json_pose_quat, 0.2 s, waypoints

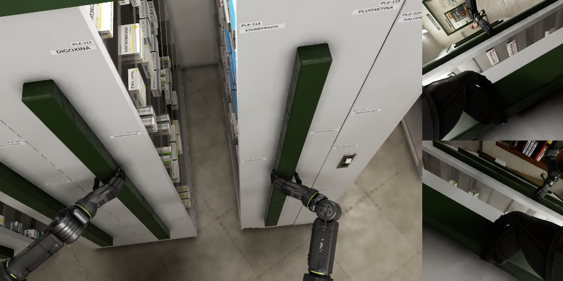R 619 -479 1026, 96 2 -30, -2 100 0, 56, tips 13 11 105, 17 79 105, 3 80 105, -11 80 101, -24 87 86. L 619 81 1220, 96 -1 -29, 1 100 0, 56, tips 13 -5 104, 18 -74 105, 4 -74 105, -11 -74 102, -23 -77 90. Camera 161 -265 2375, 42 2 -91, -11 -99 -7
{"right": {"position": [0.619, -0.479, 1.026], "rotation": [0.594, -0.008, 0.805, 0.006], "gripper": 0.056, "thumb": [0.013, 0.011, 0.105], "index": [0.017, 0.079, 0.105], "middle": [0.003, 0.080, 0.105], "ring": [-0.011, 0.080, 0.101], "little": [-0.024, 0.087, 0.086]}, "left": {"position": [0.619, 0.081, 1.220], "rotation": [0.597, 0.004, 0.802, -0.001], "gripper": 0.056, "thumb": [0.013, -0.005, 0.104], "index": [0.018, -0.074, 0.105], "middle": [0.004, -0.074, 0.105], "ring": [-0.011, -0.074, 0.102], "little": [-0.023, -0.077, 0.090]}}

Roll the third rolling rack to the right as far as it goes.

{"right": {"position": [0.617, -0.481, 1.026], "rotation": [0.595, -0.005, 0.803, 0.000], "gripper": 0.042, "thumb": [0.012, 0.011, 0.105], "index": [0.017, 0.080, 0.105], "middle": [0.004, 0.079, 0.105], "ring": [-0.011, 0.080, 0.102], "little": [-0.024, 0.089, 0.085]}, "left": {"position": [0.619, 0.076, 1.220], "rotation": [0.594, 0.001, 0.804, -0.003], "gripper": 0.042, "thumb": [0.015, -0.047, 0.093], "index": [0.017, -0.051, 0.102], "middle": [0.003, -0.060, 0.103], "ring": [-0.010, -0.068, 0.102], "little": [-0.023, -0.073, 0.091]}}
